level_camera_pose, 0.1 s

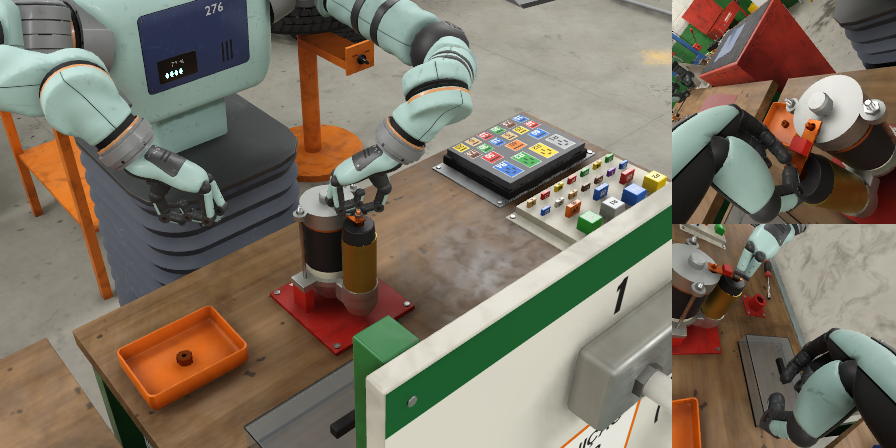R -187 543 727, 0 100 0, 98 0 -20, 6, tips 14 26 91, 15 52 91, 5 37 62. L 7 607 827, 0 100 0, 99 0 13, 1, tips 15 -28 90, 15 -47 92, 5 -36 57. Base. Camera 795, -2 60 80, 100 3 0
R453636432500600500598500480006t500500500i500500500m500500500 L502652457500600500599500513001t500500500i500500500m500500500 B500500500

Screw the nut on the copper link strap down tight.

Rm500500499 L502652457500600500600500509002t500501500i500498500m500500502
